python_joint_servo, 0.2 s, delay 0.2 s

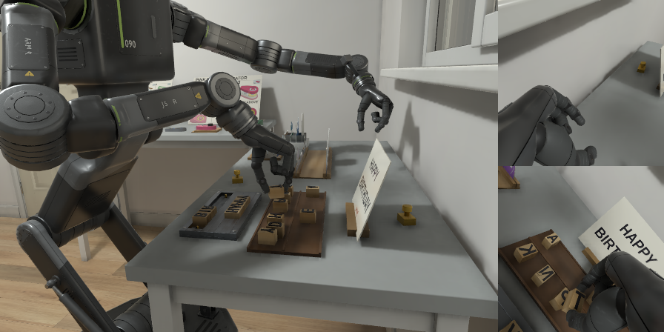R joints 37 34 -61 110 26 -64 34, 436 -65 65, 3 1 -100, 86 51 3, 13, tips 15 26 124, 15 66 126, 7 44 67, -10 40 59, -21 40 54. L joints 62 48 -64 53 116 -57 -24, 584 320 133, -18 -48 -86, -94 34 0, 19, tips 15 -23 124, 15 -70 125, 6 -44 75, -10 -40 66, -21 -39 60. Torso joints 313. Base. Camera 674 -733 292, -39 88 -25, 92 40 -4
right.servo_j([0.650, 0.596, -1.058, 1.927, 0.462, -1.122, 0.592])
right.gripper.move(0.013)
right.move_thumb(0.015, 0.026, 0.124)
right.move_index(0.015, 0.066, 0.126)
right.move_middle(0.007, 0.044, 0.067)
right.move_ring(-0.010, 0.040, 0.059)
right.move_little(-0.021, 0.040, 0.054)
left.servo_j([1.086, 0.836, -1.124, 0.927, 2.033, -0.988, -0.425])
left.gripper.move(0.019)
left.move_thumb(0.015, -0.023, 0.124)
left.move_index(0.015, -0.070, 0.125)
left.move_middle(0.006, -0.044, 0.075)
left.move_ring(-0.010, -0.040, 0.066)
left.move_little(-0.021, -0.039, 0.060)
torso.move(0.313)
base.move(0.000, 0.000, 0.000)

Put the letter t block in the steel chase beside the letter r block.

right.servo_j([0.363, 0.680, -1.040, 2.255, 0.058, -1.323, 0.938])
right.gripper.move(0.001)
right.move_thumb(0.016, 0.040, 0.121)
right.move_index(0.017, 0.052, 0.122)
right.move_middle(0.007, 0.044, 0.064)
right.move_ring(-0.010, 0.041, 0.057)
right.move_little(-0.021, 0.041, 0.052)
left.servo_j([1.087, 0.833, -1.125, 0.921, 2.033, -0.989, -0.427])
left.move_thumb(0.015, -0.023, 0.125)
left.move_middle(0.006, -0.044, 0.074)
left.move_little(-0.021, -0.039, 0.059)
base.move(0.000, 0.000, -0.001)
